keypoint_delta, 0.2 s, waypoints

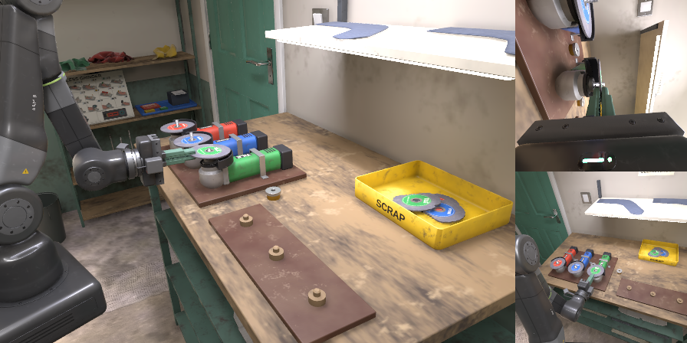R -188 361 912, 89 7 44, 6 -100 3, 2. Base. Camera 474, -3 42 91, 100 7 0

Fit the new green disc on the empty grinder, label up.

R502505500499504500500513500 B500500500
